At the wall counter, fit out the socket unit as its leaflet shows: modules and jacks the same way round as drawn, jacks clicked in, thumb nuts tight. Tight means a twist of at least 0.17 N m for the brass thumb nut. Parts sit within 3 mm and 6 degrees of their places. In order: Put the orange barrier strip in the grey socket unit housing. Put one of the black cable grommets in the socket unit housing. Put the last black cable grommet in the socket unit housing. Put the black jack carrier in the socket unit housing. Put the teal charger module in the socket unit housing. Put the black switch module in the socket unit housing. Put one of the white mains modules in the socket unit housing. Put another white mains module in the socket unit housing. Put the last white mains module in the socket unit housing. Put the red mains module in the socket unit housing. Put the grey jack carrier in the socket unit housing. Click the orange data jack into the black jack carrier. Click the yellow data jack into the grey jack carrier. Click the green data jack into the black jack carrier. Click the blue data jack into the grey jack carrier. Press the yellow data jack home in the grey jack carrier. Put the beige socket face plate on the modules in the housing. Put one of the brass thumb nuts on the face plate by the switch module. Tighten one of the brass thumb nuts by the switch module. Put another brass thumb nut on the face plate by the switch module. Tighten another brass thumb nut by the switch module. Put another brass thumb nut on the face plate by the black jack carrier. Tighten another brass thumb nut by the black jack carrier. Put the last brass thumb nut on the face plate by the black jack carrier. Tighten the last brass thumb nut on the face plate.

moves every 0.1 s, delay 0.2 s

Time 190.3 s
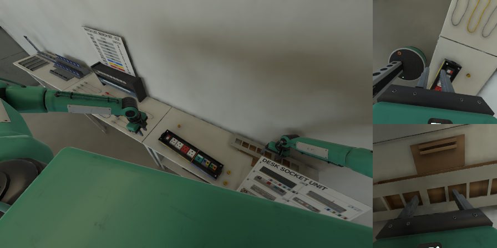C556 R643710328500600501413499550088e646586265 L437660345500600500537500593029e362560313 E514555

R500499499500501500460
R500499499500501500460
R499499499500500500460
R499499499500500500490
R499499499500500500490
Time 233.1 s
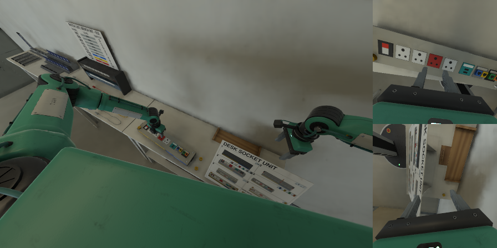C556 R605632306500600500520500598079e660551235 L453692360500600500586499449040e389574335 E514555

L519457489500481500500
L532470484500468500500e511493508
L542491480500458501500
L548507478499454501500
L549513477499453500500
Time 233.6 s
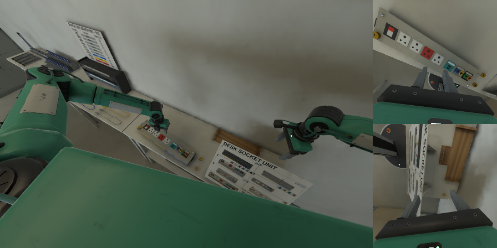C556 R605632306500600501520499598079e660551236 L464677355501600500598499482040e388568336 E514555

L547515477500453500500
L546515476500453500500
L547515476500452500500e539532506
L547514477500453500500e541532503
L548514477500453500500e541534499
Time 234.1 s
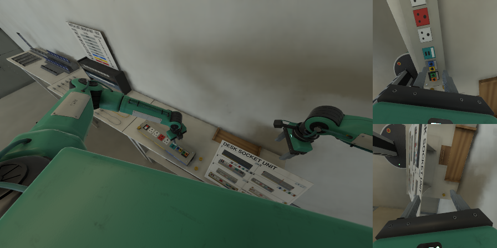C556 R605632306500600500520500598079e660551235 L489684343500600500578500563040e405583341 E514555

L547515477500453500500e540536495
L547516477500452500500e541537491
L545515478501454500500e539535488
L537517482501462500500e534531487
L527519486500472500500e526526487
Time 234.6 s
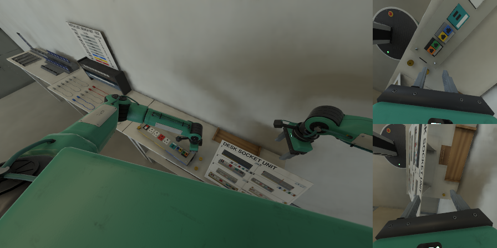C556 R605632306500600500520500598079e660551235 L514692331500600499502501600040e426601340 E514555

L513515493500484499500e514516491
L504511497
hold
hold
L499499499
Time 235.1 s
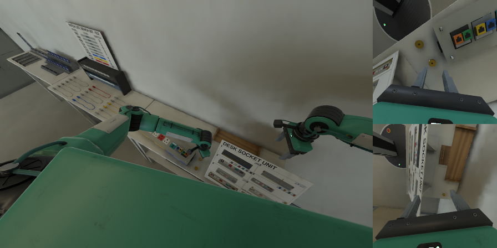C556 R604632306500600500520500598079e660551236 L524700326500600500467500594040e437612335 E514555

hold
hold
hold
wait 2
L499505499
L500512497
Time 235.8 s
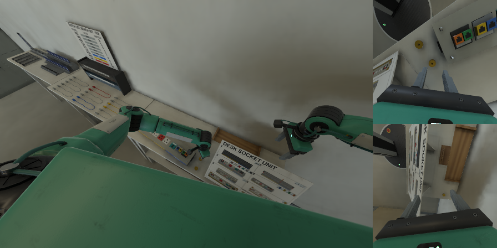C556 R604632306500600500520500598079e660551236 L524700326500600500467500595040e437612334 E514555

L500519495500501500500
L500523494
L500523495
L500519496
L500514497
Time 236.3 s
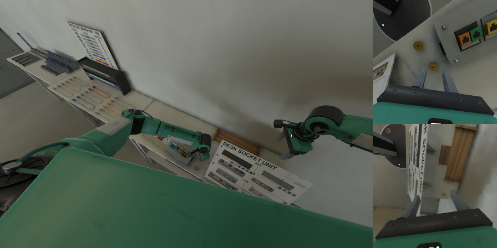C556 R604632306500600500520500598079e660551236 L525708325500600500468500595040e439616332 E514555

L499507499
L499503500
hold
hold
L499499499500500500460
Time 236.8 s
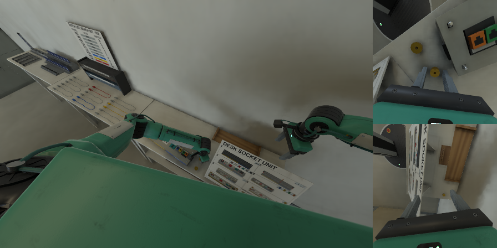C556 R604632306500600500520500598079e660551236 L525715324500600500468500595040e441620329 E514555

hold
hold
hold
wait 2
L499490500
L499479500e498489508
